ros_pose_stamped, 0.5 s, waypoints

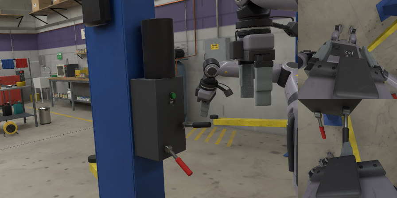R 296 -621 1146, 11 -36 -92, -46 -84 28, 0. L 279 -9 1305, 0 0 -100, 0 -100 0, 94. Camera 472 609 1401, 4 -99 -15, -100 -3 -6
right_pose: {position: {x: 0.2955, y: -0.6214, z: 1.1462}, orientation: {x: 0.955, y: -0.225, z: 0.095, w: 0.169}}
right_gripper: {position: 0.0000}
left_pose: {position: {x: 0.2791, y: -0.0092, z: 1.3051}, orientation: {x: 1.000, y: 0.000, z: 0.000, w: 0.001}}
left_gripper: {position: 0.0940}

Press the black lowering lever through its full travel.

right_pose: {position: {x: 0.2916, y: -0.6185, z: 1.1126}, orientation: {x: 0.955, y: -0.225, z: 0.095, w: 0.169}}
left_pose: {position: {x: 0.2791, y: -0.0093, z: 1.3050}, orientation: {x: 1.000, y: 0.000, z: 0.000, w: 0.000}}
